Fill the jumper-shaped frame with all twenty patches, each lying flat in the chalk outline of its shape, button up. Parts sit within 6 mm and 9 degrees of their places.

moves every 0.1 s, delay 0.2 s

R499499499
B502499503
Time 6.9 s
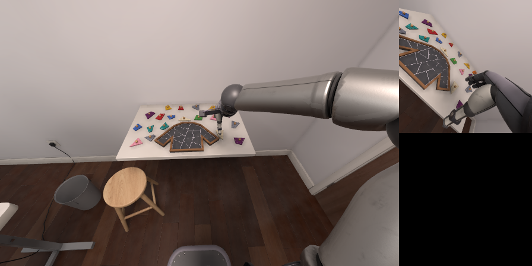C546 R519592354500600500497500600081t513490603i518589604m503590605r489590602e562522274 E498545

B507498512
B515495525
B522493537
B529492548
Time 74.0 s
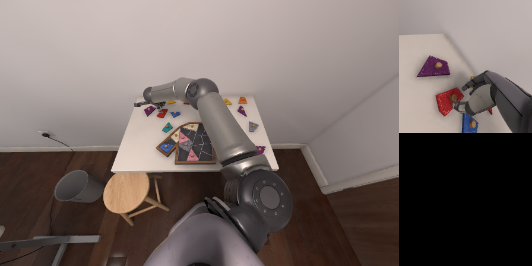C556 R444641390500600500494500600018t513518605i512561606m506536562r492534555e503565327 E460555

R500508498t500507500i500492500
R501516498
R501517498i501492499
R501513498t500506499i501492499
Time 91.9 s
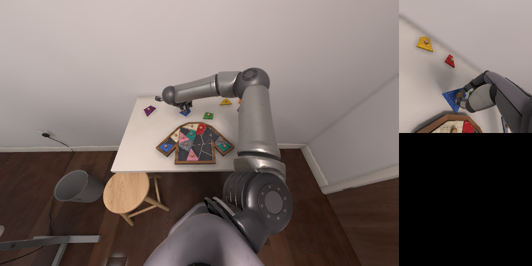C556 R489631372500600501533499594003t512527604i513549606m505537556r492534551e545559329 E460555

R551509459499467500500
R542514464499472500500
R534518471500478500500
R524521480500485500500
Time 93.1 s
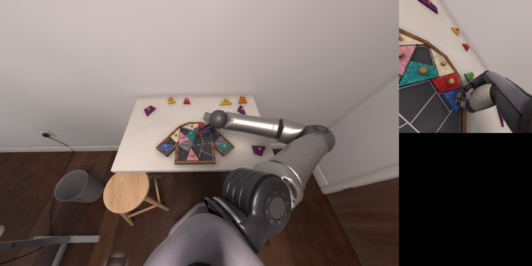C556 R511641356500600500485500599003t512527604i513549606m505537556r492535550e584585302 E460555

hold
R499500500
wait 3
R499502500500502500500
R499504500500503500500
R499505500
R499505500t502507499
R499505500
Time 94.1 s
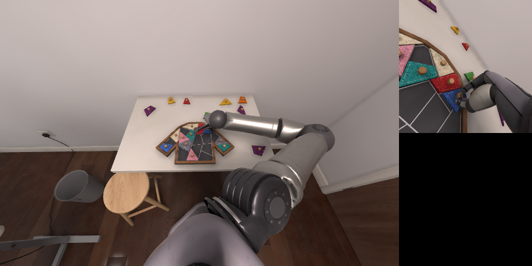C556 R511642356500600500487500599003t512527604i513549606m505537556r492535550e583585303 E460555

R499505500
R499505499
R499505499
R499504499
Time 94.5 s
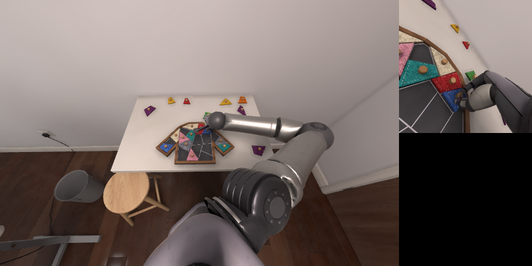C556 R511643356500600500487500599004t513526605i513549606m505537556r492535550e583584304 E460555

hold
hold
hold
R499500500t500504499i500496499
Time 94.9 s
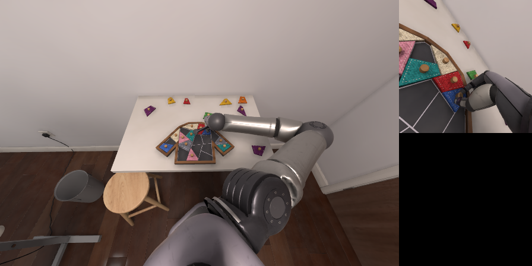C556 R511644356500600500487500599004t513526605i513549606m505537556r492535550e583584304 E460555

R499498500t500501500i500500501
R500495500t500498500i500502500
R500492500t500497500i500502499
R500485501t500496500i499503499
R502480504t500493499i499511499m500500502r500500501
R508477515500498500500t500493499i500511499m500501503r500499503
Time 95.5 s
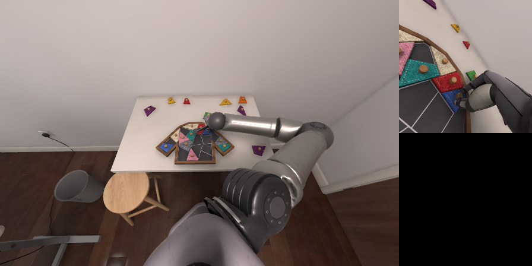C556 R511643356500600500487500599007t513524605i513550607m505537556r492535550e583584303 E460555

R515478527500496499500t500496499m500501503r500499504
R522482541500494500500m500501503r500500504
R528487552500492500500i500501500
R532492559500491500500m500499503
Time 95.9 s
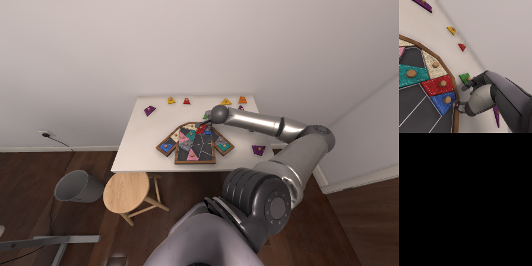C556 R514636362500600500485500599019t513518604i513560605m505537559r492534553e584586302 E460555

R534496563500491500500r500500501
R535498564501491500500
R535499564501490500500
R534501563501490500500
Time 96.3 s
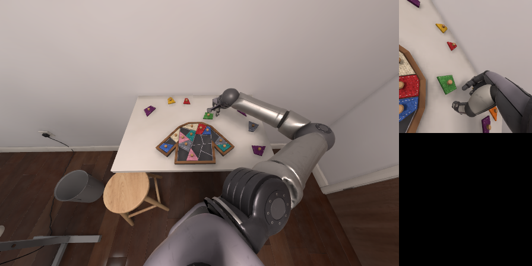C556 R526634384500600499473501596019t513518604i513561605m505536562r492534555e582582305 E460555

R533504560501491499500
R530507553501493499500
R525510545502495499500
R518513533502496500500
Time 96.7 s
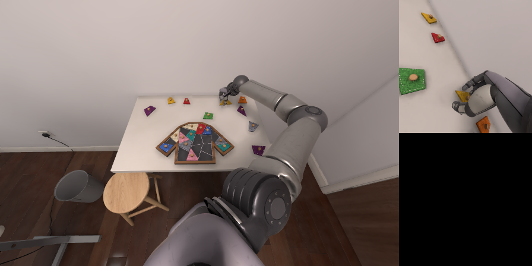C556 R538636404500600498462502593019t513518604i513561605m505536562r492534555e572572316 E460555

R510515521
R505512510
hold
R500501500501500500500
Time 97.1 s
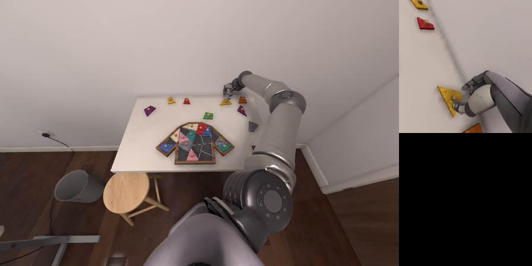C556 R543640413500600499459501591019t513518604i513561605m505536562r492534555e562572323 E460555

hold
hold
hold
hold
hold
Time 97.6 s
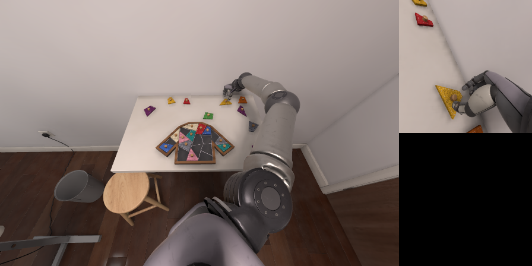C556 R543641414500600500459500591019t513518604i513561605m505536562r492534555e561573323 E460555

R500498498
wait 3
R500507499t500503500i500496500
R500516499t500504500i500495500
R500517499i500495500
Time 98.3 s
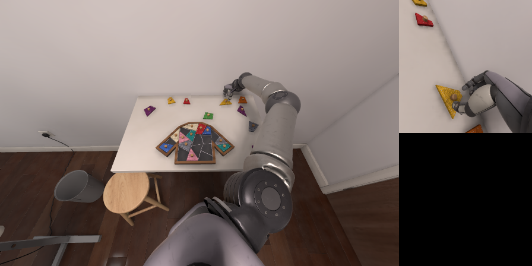C556 R543641414500600500459500591018t513518604i513561605m505536562r492534555e561573323 E460555

R500513499t500503500i500495500
Rt500503501i500495500
R499502499i500495500
Rt499504500i500494500
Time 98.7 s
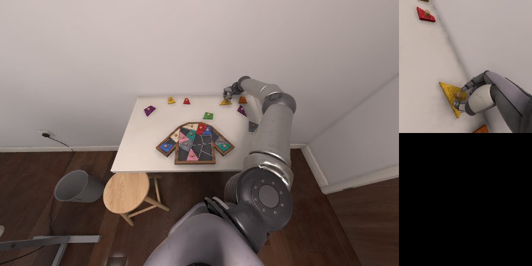C556 R543647413500600500459500591010t513522604i513554606m505536562r492534555e560575324 E460555

R499498499t500506500i501494500
R500491498t500506500i501494500
R499481497500499500500t500502500i500497500
R496470492500497500500t501505498i501493497m500500499r500500499
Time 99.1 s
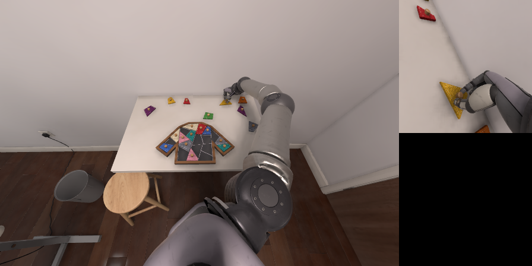C556 R543646414500600500459500591004t513526605i513550606m505536562r492534555e560575324 E460555

R491463483500494500500t500506498i501492497m500500497r500500497
R484463468500488500500t501509497i502491497
R476468454500483500500i501492498m500500497
R469478443500478500500t501508498m500500497r500500498
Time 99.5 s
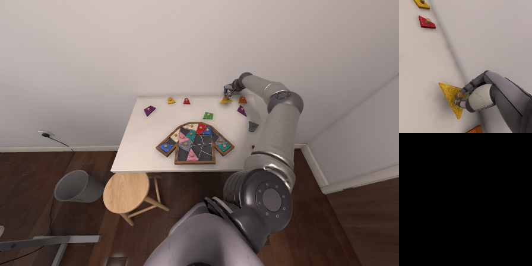C556 R541637410500600500455500589004t513526605i513548606m505537561r492534554e568571319 E460555

R465487438500476500500r500500498e534531467
R464493435500474500500
R464496433500474500500m500500498r500501498
R464498432500473500500
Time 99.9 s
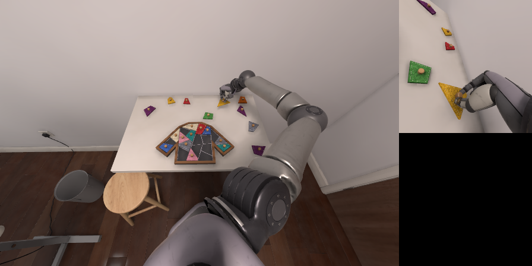C556 R531630392500600500435500576003t513527605i513548606m506537557r492534551e580580308 E460555

R464499432500473500500
R464500432499473500500
R464500432499473500500
R464500432499473500500
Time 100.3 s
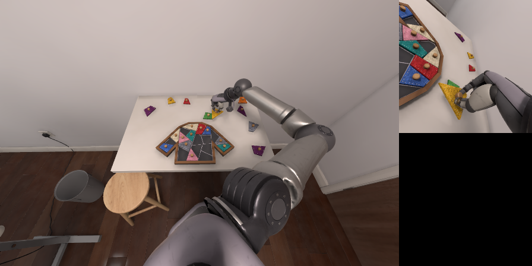C556 R518630367500600501413500549003t513526605i513548606m506537556r492535549e585587300 E460555

R464501433499473500500
R465505435499474500500
R467510438499476500500
R472516447499480500500
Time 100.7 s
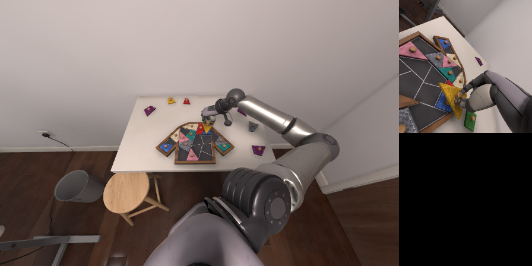C556 R507630348500600501403500524003t513526605i513548606m506537556r492535549e586588297 E460555

R478521458499484500500
R485523472499489500500
R491523483499493500500
R495516491
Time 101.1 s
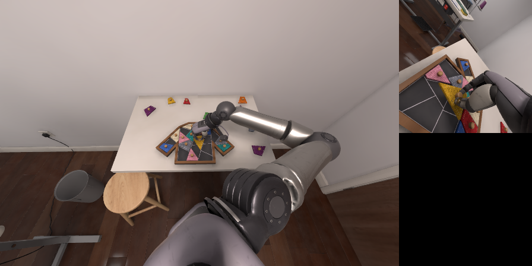C556 R498635331500600500400500502003t513526605i513548606m506537556r492535549e586587298 E460555

hold
hold
hold
hold
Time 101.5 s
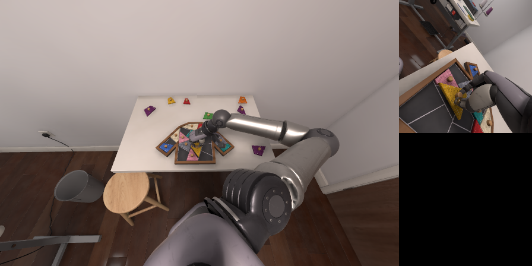C556 R497641328500600500400500497003t513526605i513548606m506537556r492535549e585586299 E460555

hold
hold
R499500501
hold
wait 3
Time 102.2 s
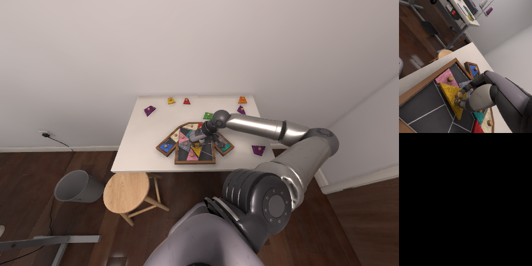C556 R497641328500600500400500497003t513526605i513548606m506537556r492535549e585586300 E460555

R499502500500501500500
R499504500500502500500e500505498
R499505500e501504498
R499505500500502500500
R499505500
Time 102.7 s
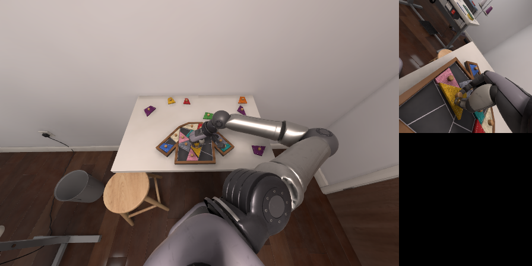C556 R497642328500600500400500499003t513526605i513548606m506537556r492535549e585587299 E460555

R499505500
R499505499
R499505499
hold
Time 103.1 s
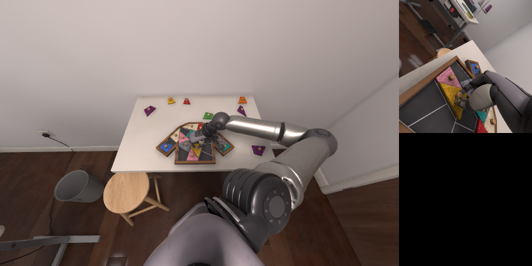C556 R496644329500600500400500500003t513526605i513548606m506537556r492535549e585587300 E460555

R499502500
hold
hold
R499499500t501506499i501494499
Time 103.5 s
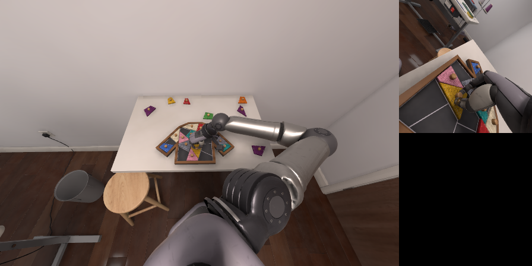C556 R496645329500600500400500500004t513526605i513548606m506537556r492535549e585586300 E460555

R499498500t500502500i500498500
R499495500t500499500i500501500
R500492500t500498499i500502499
R500485502501501500500t500497499i500503499
R502479506501504500500t500496500i499505500
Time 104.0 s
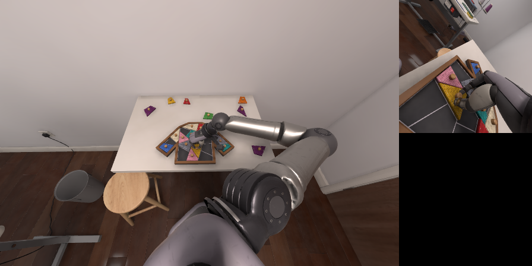C556 R496643329500600500400500500006t512524605i513549606m506537556r492535549e585587300 E460555

R505477519500510500500t500491500i499512500m500500502r500499503
R509479533500518500500t500495500r500499504
R514484549500526500500i500506500r500499504
R518489562500533500500i500502500m500500502r500500503
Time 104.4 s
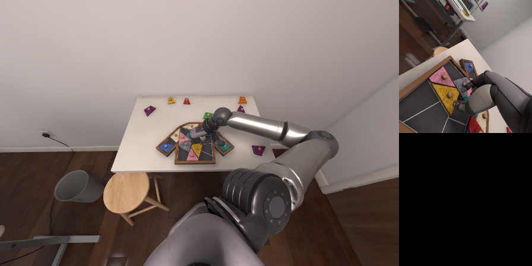C556 R499636336500600500401500514019t512517605i512560606m506537557r492534553e586587298 E460555

R521494570500537500500t500501500m500500505
R522497573500539500500
R522500573501538500500m500500502r500500501
R521503570501537500500m500500501
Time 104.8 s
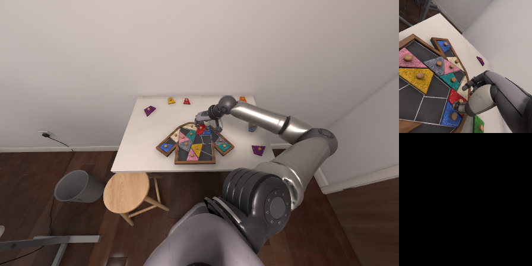C556 R506634359500600499415500553018t512518604i512561606m506536562r492534555e584585301 E460555

R518508562501533499500
R515512552501528499500
R511516537501520499500
R507517524501513500500
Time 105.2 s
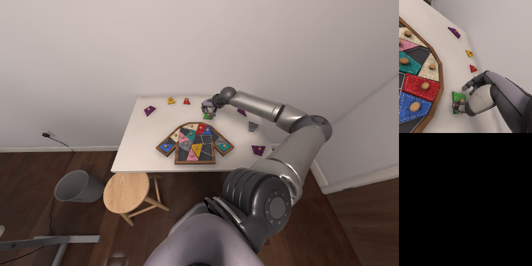C556 R512637380500600499440500580018t512518604i512561606m506536562r492534555e579579309 E460555

R504512513501507500500
hold
hold
hold
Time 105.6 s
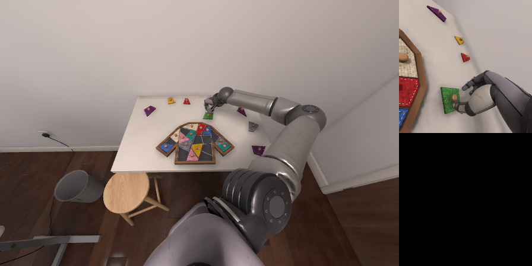C556 R514641384500600500448500585018t512518604i512561606m506536562r492534555e576576313 E460555

hold
R499509499t500505500i500493500
R499517499
R500518499t500505500i500492499
R500513500t500504500i501492499
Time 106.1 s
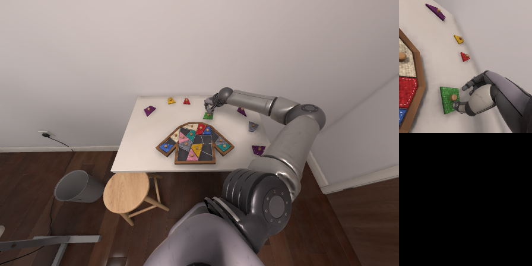C556 R514643384500600500448500585012t513521605i512556606m506536562r492534555e575575313 E460555

R500507500t500504500
Rt500504500i501495500
R499501499t500502500i500499500
R499499499t500504499i500497499m500500499
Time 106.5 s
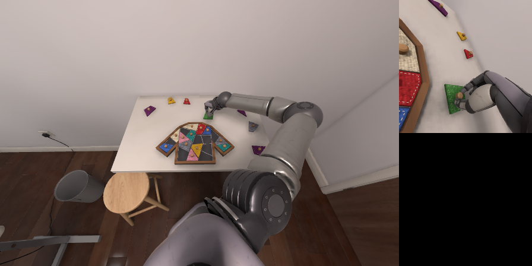C556 R514647385500600500448500585006t513525605i513550605m506536562r492534555e574575314 E460555

R499492499t501505498i501495498m500500497r500500497
R499483498500501500500t501507498i501493498
R499472493500505500500m500500497
R498466486500511500500m500500497r500500498
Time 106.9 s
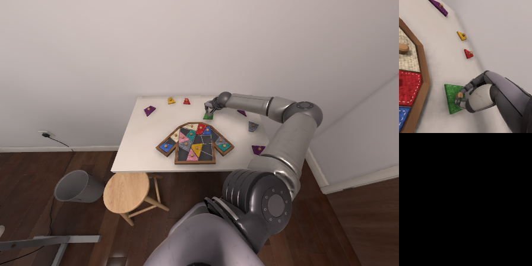C556 R514646384500600500448500585004t513526604i513549605m506536561r492534554e575575314 E460555

R497466475499521500500r500500498
R496471465499531500500m500500498r500500498
R496480457500539500500
R495488453501543500500
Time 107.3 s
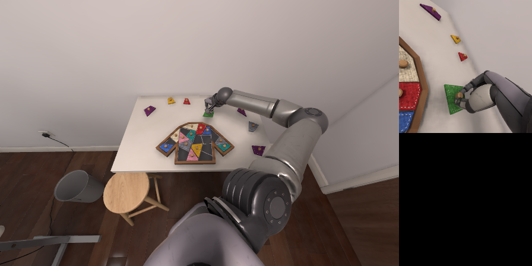C556 R513634377500600499466501594004t513526604i513548605m506537557r492534551e579579309 E460555

R495494451501545500500m500500499r500501499
R495498450501546499500
R495503450500545499500
R496508453500542499500
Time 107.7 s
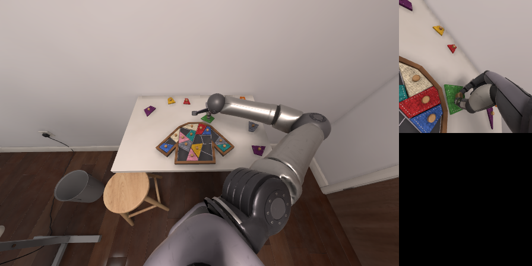C556 R511631364499600500510500600004t513526604i513548605m506537556r492535550e578578310 E460555

R496514459500536499500
R497518466500530499500
R498521477499521500500
R499520485499513500500
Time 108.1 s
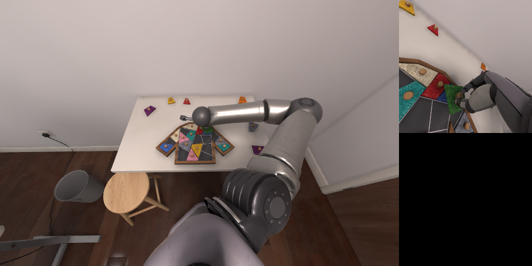C556 R510634349500600501554500584004t513526604i513548605m506537556r492535550e568569319 E460555

R499514492
R499507496
R499502499500501500500
hold
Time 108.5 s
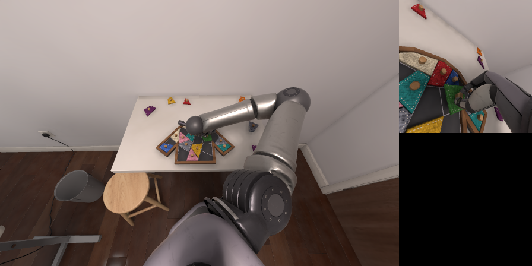C556 R510640344500600500566500575004t513526604i513548605m506537556r492535550e564568322 E460555

hold
hold
R499502499
R499504499500501500500
R500505499
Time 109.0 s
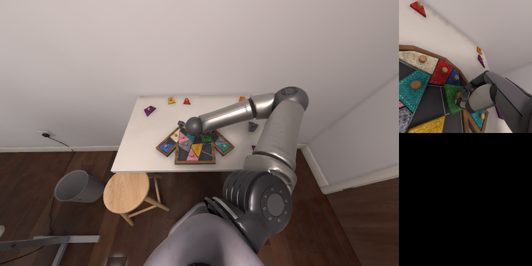C556 R510641344500600500566500575004t513526604i513548605m506537556r492535550e563568322 E460555

R500505500
R500504500
R499504500
R499505499
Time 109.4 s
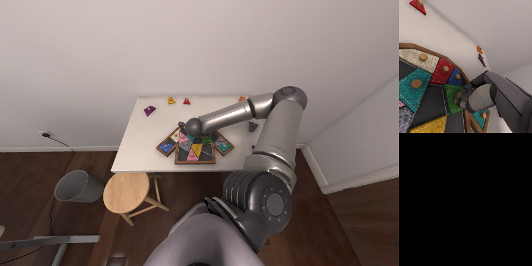C556 R510643344500600500567500574004t513526604i513548605m506537556r492535550e562568323 E460555

R499505499
R500504499
hold
hold
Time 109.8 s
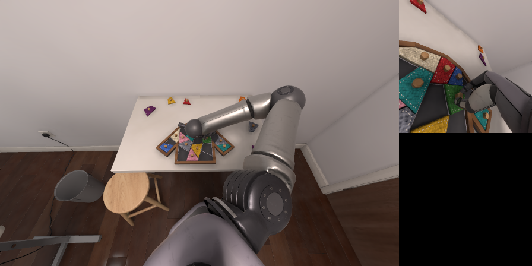C556 R510645344500600500567500574004t513526604i513548605m506537556r492535550e562568323 E460555

hold
R499499499t500503499i500497499
R499498499t499500500i500501500
R499495499t500499500i500502500
R500491500t500497500i499503500
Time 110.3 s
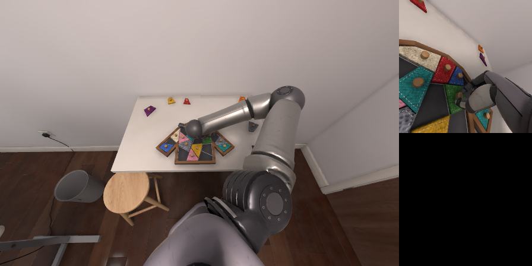C556 R510645344500600500567500574005t512525604i513549605m506537556r492535550e562568323 E460555

R501485501t501496500i500503500
R503480503t500492500i499509500m500500502r500500501
R511477510500501500500t500495500i500509500r500499503
R521477519500502500500r500499504
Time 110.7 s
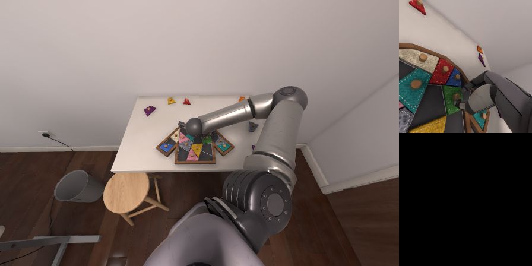C556 R510641344500600500567500574012t513521604i513554605m506537556r492535550e564568322 E460555

R533481530500503500500i500503500m500500502r500499504
R542486539500504500500m499500504
R548492544501504500500r500500502
R550496547501504499500m500500503
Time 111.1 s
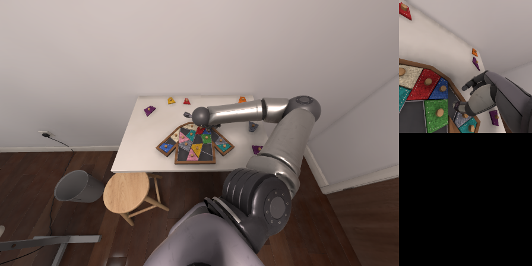C556 R520634353499600499569501572018t512518604i513560605m506536559r492534554e574574314 E460555

R552498548501504499500
R552499548500504499500
R553499548500504500500
R552500548501504500500
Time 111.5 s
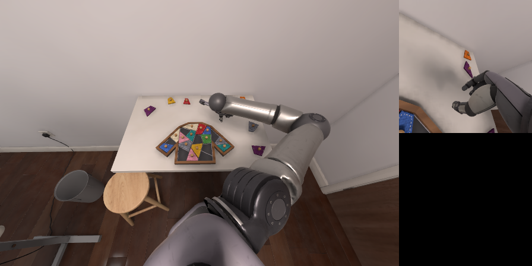C556 R537633369500600500573501569018t512518604i513561605m506536562r492534555e580581307 E460555

R551502547501504500500
R548505545501504499500
R541509539501503499500
R534513533501503499500
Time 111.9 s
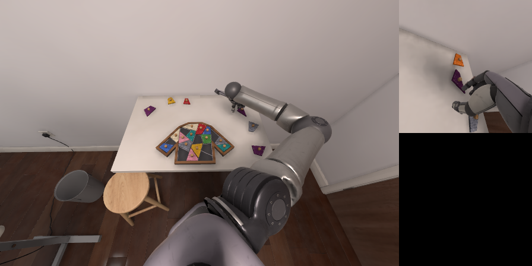C556 R557635387499600499576501565018t512518604i513561605m506536562r492534555e580580307 E460555

R523516523
R515516515
R507512507
hold
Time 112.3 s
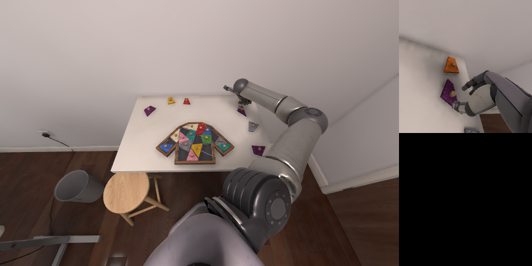C556 R565640395500600499578500563018t512518604i513561605m506536562r492534555e577576312 E460555

hold
hold
hold
R499508500t500505500i500495500
R499516500
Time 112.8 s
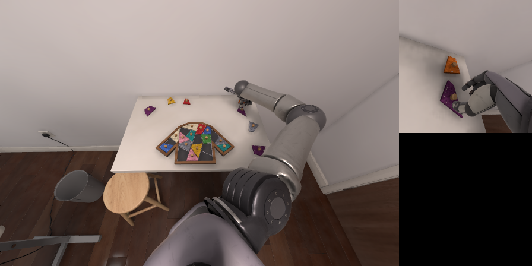C556 R565641395500600500578500563018t512518604i513561605m506536562r492534555e576576312 E460555

R500517500t500505500i500495500
R500513500t500504500i500495500
Rt500504500i500495500
R499502499t500504500i500495500
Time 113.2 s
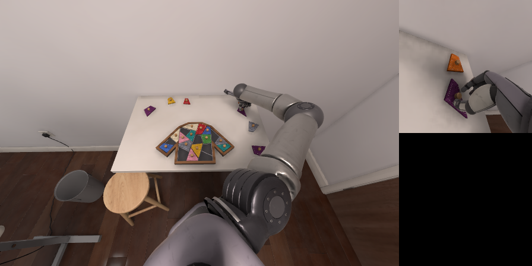C556 R565646395500600500578500563010t513523604i513555605m506536562r492534555e574575314 E460555

Rt500504500i501494500
R499499499t500504500i501494500
R499492499t500499500
R499482499500499500500t500504499i501494498m500500499
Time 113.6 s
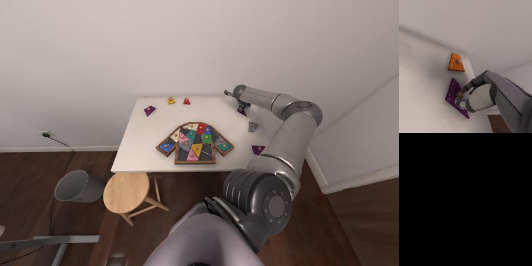C556 R565647396500600500578500563004t513527605i513551606m506536562r492534555e574574315 E460555

R497469499500495500500t501507498i501494497m500500497r500500498
R494462498500489500500t501510498i501494498
R489463496500478500500m500500497r500500497
R485468494500468500500t501508498i501493498m500500497
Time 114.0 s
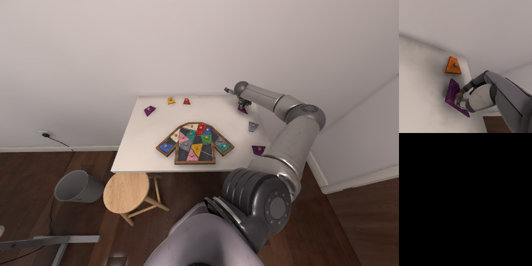C556 R564639395500600500574500567003t513527605i513549605m506537560r492534554e577577311 E460555

R481478492500459500500r500500498
R478487490501454500500
R477495487501452500500t501507498m500500498r500501498
R476498485501451500500
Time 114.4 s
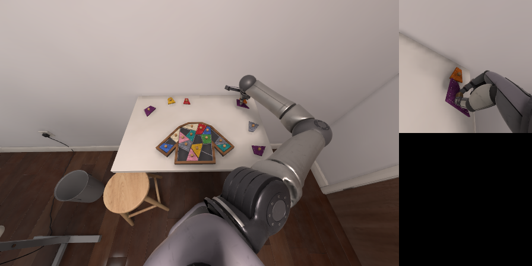C556 R558630393500600500540501592003t513527605i513550606m506537557r492534552e583585303 E460555

R476499483500451500500
R475499481500451500500
R475499479501451500500
R475499478501451500500
